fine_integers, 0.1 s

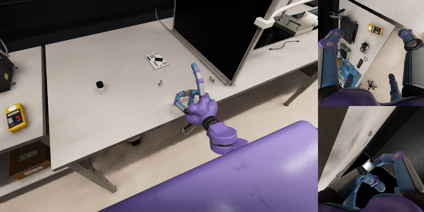R 478 -321 84, 99 -3 -13, 12 -11 99, 84, tips 0 35 122, 25 -1 166, 0 138 162, -25 -1 166. L 474 416 362, 53 19 -82, -18 -93 -33, 195, tips 0 110 179, 110 0 179, 0 -110 179, -110 0 179. Camera 89 -28 601, 56 -23 -80, -38 -93 0
47768,-32117,8419,13976,12222,11958,8382,0,3454,12188,2486,-99,16577,0,13796,16164,-2475,-92,16567,47353,41606,36155,-27319,3863,-7588,19540,0,10977,17882,10985,0,17878,0,-10986,17877,-10986,1,17877

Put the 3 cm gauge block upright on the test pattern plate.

46451,-32070,8298,13338,12000,12164,8366,0,3448,12158,1804,-64,16180,0,13919,16083,-1801,-60,16173,47345,41626,36154,-27314,3856,-7584,19540,0,10979,17881,10987,0,17877,0,-10987,17877,-10987,1,17877
